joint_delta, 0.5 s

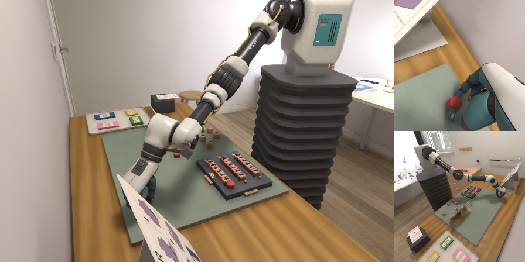R joints 31 39 41 21 -45 20, 480 -661 39, 0 0 -100, 74 -67 0, 10, tips 15 28 124, 15 63 125, 6 44 70, -10 40 62, -21 39 56. Torso joints 436. Base. Camera 1021 -572 534, -89 9 -44, 9 100 2

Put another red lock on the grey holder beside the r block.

R395523723451358686490t501511497i502488496m500500495r500500496l500500497 B500500500
